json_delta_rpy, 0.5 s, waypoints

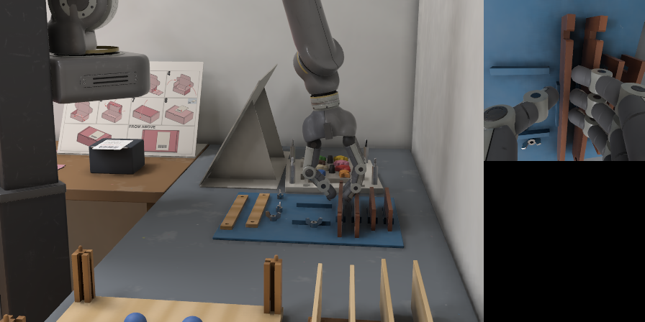R 505 -251 57, 13 -12 -98, 72 -67 18, 12, tips 0 -19 176, 30 17 178, 0 16 178, -30 17 178. Base. Camera -451 -1319 453, 54 81 -23, 83 -55 -1

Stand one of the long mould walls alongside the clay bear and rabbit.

{"arm": {"position": {"x": -1.2, "y": 1.7, "z": -4.7}, "rotation": {"roll": 0.0, "pitch": 0.5, "yaw": 0.5}, "grip": 0.05, "thumb": {"thumb_x": 0.0, "thumb_y": 4.0, "thumb_z": 0.0}, "index": {"index_x": 0.0, "index_y": -5.0, "index_z": 0.0}, "middle": {"middle_x": 0.0, "middle_y": -3.9, "middle_z": 0.0}, "ring": {"ring_x": 0.0, "ring_y": -4.9, "ring_z": 0.0}}, "base": {"forward": -0.3, "left": 0.0, "turn_left": 0.0}}
